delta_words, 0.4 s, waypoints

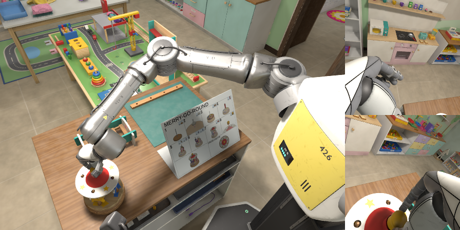R -278 779 434, 0 100 1, -92 -1 40, 17, tips 14 25 134, 16 71 136, 7 47 80, -11 43 72. L -137 450 105, -24 67 70, 78 -30 55, 104, tips 9 10 133, 25 -112 135, 7 -113 135, -11 -113 131. Base. Camera 1009, 2 73 68, 100 -3 0

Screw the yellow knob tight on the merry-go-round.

R right 0 tipaway 0 close 17t502523494i503482494m500500495r500500495 L right 0 tipaway 0 B500500500
